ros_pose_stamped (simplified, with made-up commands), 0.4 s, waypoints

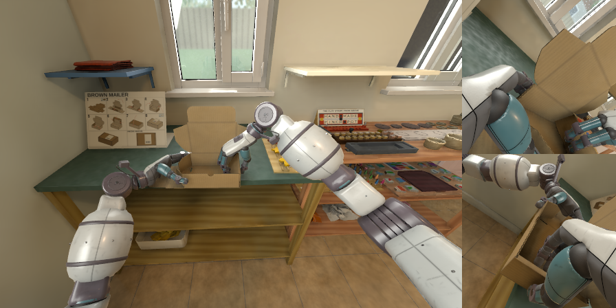R 778 -48 41, 5 -1 -100, 3 100 -1, 35, tips 21 30 153, 30 86 154, 6 85 154. L 799 134 47, -3 -99 -13, -100 3 1, 119, tips 22 26 144, 30 -140 147, 6 -139 148. Base. Head -3 33. Camera 268 -5 444, 84 -5 -54, -5 -100 0
right_pose: {position: {x: 0.7780, y: -0.0478, z: 0.0405}, orientation: {x: 0.014, y: 1.000, z: -0.007, w: 0.027}}
right_gripper: {position: 0.0346}
right_thumb: {thumb_x: 0.0212, thumb_y: 0.0301, thumb_z: 0.1532}
right_index: {index_x: 0.0297, index_y: 0.0856, index_z: 0.1542}
right_middle: {middle_x: 0.0058, middle_y: 0.0846, middle_z: 0.1544}
left_pose: {position: {x: 0.7993, y: 0.1336, z: 0.0467}, orientation: {x: 0.526, y: -0.540, z: 0.455, w: 0.475}}
left_gripper: {position: 0.1190}
left_thumb: {thumb_x: 0.0218, thumb_y: 0.0261, thumb_z: 0.1440}
left_index: {index_x: 0.0299, index_y: -0.1402, index_z: 0.1465}
left_middle: {middle_x: 0.0057, middle_y: -0.1393, middle_z: 0.1481}
base: {forward: 0.0000, left: 0.0000, turn_left: 0.000}
head: {pan: -0.053, tilt: 0.568}

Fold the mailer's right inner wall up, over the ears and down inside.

right_pose: {position: {x: 0.7783, y: -0.0476, z: 0.0389}, orientation: {x: 0.014, y: 1.000, z: -0.005, w: 0.027}}
right_gripper: {position: 0.0343}
right_thumb: {thumb_x: 0.0212, thumb_y: 0.0314, thumb_z: 0.1531}
right_index: {index_x: 0.0297, index_y: 0.0866, index_z: 0.1543}
right_middle: {middle_x: 0.0058, middle_y: 0.0857, middle_z: 0.1544}
left_pose: {position: {x: 0.7989, y: 0.1323, z: 0.0456}, orientation: {x: 0.525, y: -0.541, z: 0.451, w: 0.477}}
left_thumb: {thumb_x: 0.0214, thumb_y: 0.0172, thumb_z: 0.1468}
left_index: {index_x: 0.0291, index_y: -0.1301, index_z: 0.1505}
left_middle: {middle_x: 0.0057, middle_y: -0.1327, middle_z: 0.1504}
base: {forward: 0.0000, left: -0.0001, turn_left: 0.000}
head: {pan: -0.052, tilt: 0.570}
